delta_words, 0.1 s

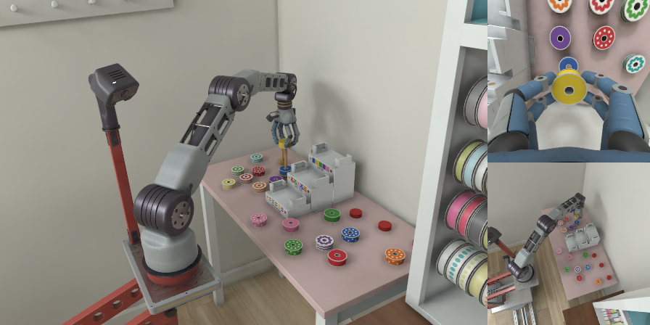R 130 693 1603, -1 100 0, -59 0 80, 38, tips 19 -26 146, 18 27 146, -18 28 146, -18 -27 146. Base. Camera 856, -3 44 90, 100 6 0

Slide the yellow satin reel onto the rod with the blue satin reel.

R down 6 close 15t500512496i500480494m500480495r500518494 B500500500
